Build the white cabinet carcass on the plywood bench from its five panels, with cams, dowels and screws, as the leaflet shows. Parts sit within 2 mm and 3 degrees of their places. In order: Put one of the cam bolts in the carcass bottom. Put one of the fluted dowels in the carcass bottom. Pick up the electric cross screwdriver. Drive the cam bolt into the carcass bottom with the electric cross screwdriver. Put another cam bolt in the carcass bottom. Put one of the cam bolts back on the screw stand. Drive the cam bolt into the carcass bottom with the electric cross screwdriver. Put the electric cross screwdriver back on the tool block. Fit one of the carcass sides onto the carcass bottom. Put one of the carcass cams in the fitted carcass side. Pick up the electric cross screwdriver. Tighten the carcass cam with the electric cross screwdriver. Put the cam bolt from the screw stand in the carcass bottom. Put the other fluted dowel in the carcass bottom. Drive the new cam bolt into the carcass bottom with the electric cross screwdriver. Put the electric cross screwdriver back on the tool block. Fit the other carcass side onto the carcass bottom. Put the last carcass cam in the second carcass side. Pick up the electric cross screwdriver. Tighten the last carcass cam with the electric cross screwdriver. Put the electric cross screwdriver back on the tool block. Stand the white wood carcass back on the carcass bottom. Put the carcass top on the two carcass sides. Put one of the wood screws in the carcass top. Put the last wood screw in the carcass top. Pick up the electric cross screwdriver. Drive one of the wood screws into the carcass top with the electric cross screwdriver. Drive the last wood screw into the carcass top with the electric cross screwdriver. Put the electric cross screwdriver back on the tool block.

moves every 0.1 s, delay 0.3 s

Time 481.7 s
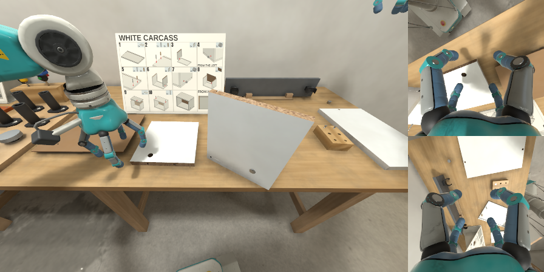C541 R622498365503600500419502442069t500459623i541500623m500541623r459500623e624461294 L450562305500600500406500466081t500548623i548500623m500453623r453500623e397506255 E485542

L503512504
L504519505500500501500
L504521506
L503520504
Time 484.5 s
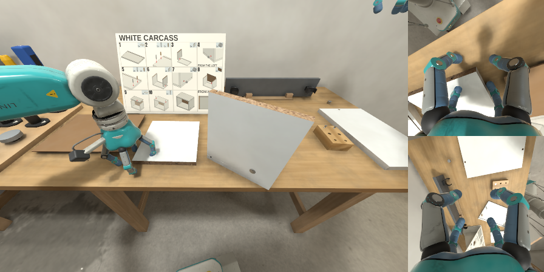C541 R622498365503600500419502442069t500459623i541500623m500541623r459500623e624461295 L452577308500600500406500466072t500538623i539500623m500453623r461500623e403511255 E485542

Lt500495500i495500500r505500500
Lt500495500i495500500r505500500
Lt500495500i495500500r505500500
Lt500495500i495500500r505500500
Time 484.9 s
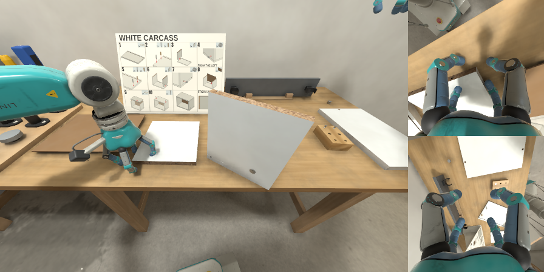C541 R622498365503600500419502442069t500459623i541500623m500541623r459500623e624461295 L452577308500600500406500466066t500532623i534500623m500453623r467500623e403511255 E485542

Lt500495500i495500500r505500500
Lt500495500i495500500r505500500
Lt500495500i495500500r505500500
Lt500495500i495500500r505500500
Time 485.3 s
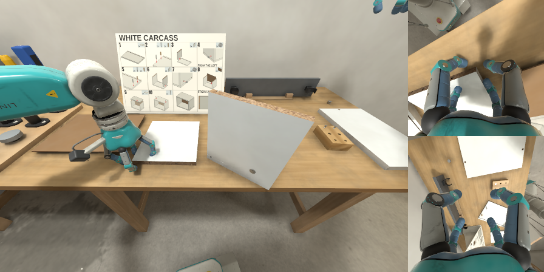C541 R622498365503600500419502442069t500459623i541500623m500541623r459500623e624461295 L452577308500600500406500466060t500526623i528500623m500453623r472500623e403511255 E485542

Lt500495500i495500500r505500500
Lt500495500i495500500r506500500
Lt500495500i495500500r507500499
Lt500495500i495500500r507500499
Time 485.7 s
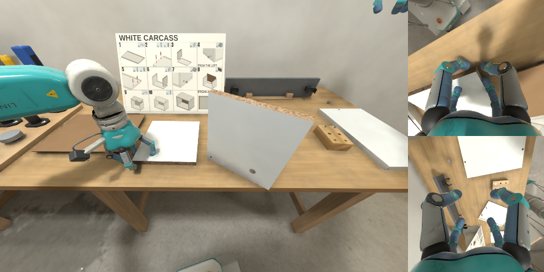C541 R622498365503600500419502442069t500459623i541500623m500541623r459500623e624461295 L452577308500600500406500466054t500520623i523500623m500453623r476500624e403511255 E485542

Lt500495500i495500500r508500499
Lt500495500i495500500r508500499
Lt500495500i495500500r508500499
Lt500495500i495500500m500501500r509500498
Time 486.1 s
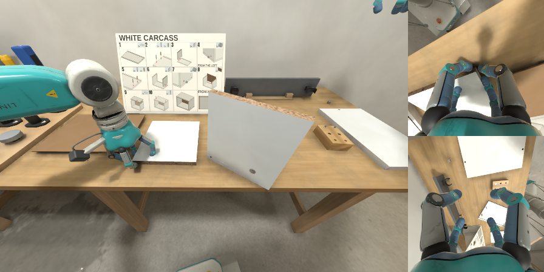C541 R622498365503600500419502442069t500459623i541500623m500541623r459500623e624461295 L452577308500600500406500466048t500514623i517500623m500452623r479500624e403511255 E485542

Lt500495500i499500499r509500498
Lt500495500m500501500r510500498
Lt500500499i500500499r509500498
Lt500501499m500501500r509500498
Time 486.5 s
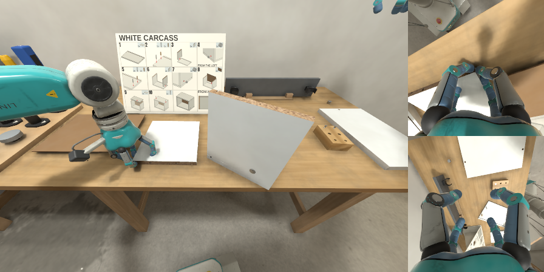C541 R622498365503600500419502442069t500459623i541500623m500541623r459500623e624461295 L452577308500600500406500466044t500508623i514500624m500451623r482500625e403511255 E485542

Lr509500498
Lr510500498
Lm500502501r510500498
Lt500494497i490500495m500513500r514500492
